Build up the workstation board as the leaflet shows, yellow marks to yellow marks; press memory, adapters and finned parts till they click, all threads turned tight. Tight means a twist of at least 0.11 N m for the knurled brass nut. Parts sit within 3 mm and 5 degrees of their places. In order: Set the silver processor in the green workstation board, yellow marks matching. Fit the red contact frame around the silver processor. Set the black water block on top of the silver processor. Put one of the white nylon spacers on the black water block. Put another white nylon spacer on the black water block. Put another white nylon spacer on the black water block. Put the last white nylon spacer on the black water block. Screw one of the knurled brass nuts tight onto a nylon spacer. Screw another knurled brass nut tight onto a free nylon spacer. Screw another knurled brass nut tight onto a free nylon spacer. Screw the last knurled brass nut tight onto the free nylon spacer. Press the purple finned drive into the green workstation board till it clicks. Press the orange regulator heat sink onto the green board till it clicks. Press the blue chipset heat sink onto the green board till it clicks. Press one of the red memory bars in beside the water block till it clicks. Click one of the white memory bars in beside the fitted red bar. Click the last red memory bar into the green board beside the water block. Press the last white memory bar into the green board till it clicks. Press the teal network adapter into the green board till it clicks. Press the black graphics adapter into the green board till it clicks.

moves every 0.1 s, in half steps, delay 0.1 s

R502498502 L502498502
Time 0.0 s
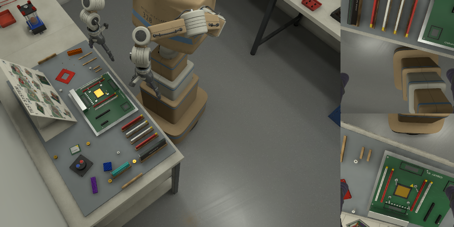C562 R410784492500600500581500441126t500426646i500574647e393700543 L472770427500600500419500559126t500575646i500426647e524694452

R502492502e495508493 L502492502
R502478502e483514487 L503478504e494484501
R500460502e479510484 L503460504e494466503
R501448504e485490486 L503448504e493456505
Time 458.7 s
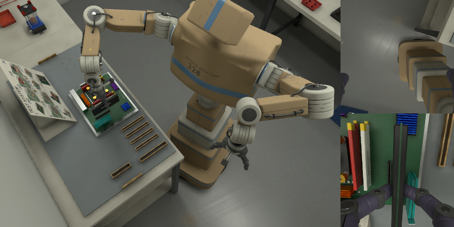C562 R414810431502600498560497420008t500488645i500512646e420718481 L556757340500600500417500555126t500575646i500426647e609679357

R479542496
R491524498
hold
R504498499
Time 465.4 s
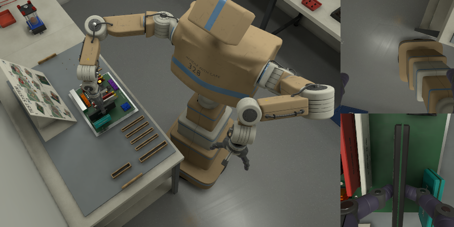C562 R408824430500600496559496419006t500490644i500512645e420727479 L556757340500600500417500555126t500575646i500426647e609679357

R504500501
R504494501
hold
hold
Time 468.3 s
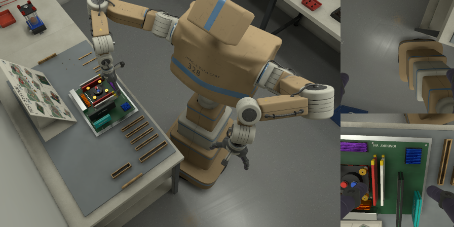C562 R428797448499600499559500419079t500452646i500548646e422715499 L556757340500600500417500555126t500575646i500426647e609679357

hold
R502498502
hold
hold
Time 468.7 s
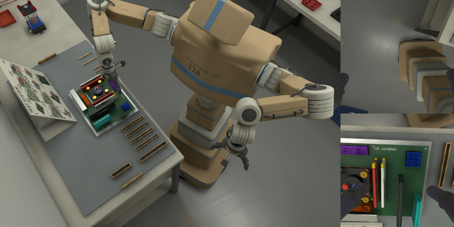C562 R429797449499600500559500419079t500452646i500548646e422714499 L556757340500600500417500555126t500575646i500426647e609679357

hold
hold
hold
hold
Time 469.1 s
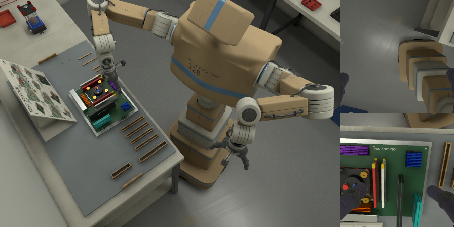C562 R429797449499600500559500419079t500452646i500548646e422714499 L556757340500600500417500555126t500575646i500426647e609679357

hold
hold
hold
hold
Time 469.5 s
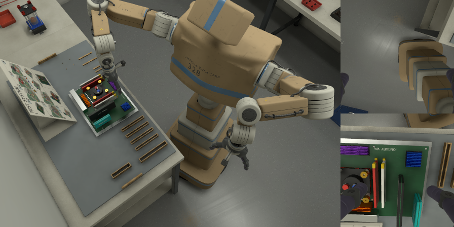C562 R429797449499600500559500419079t500452646i500548646e422714499 L556757340500600500417500555126t500575646i500426647e609679357

done
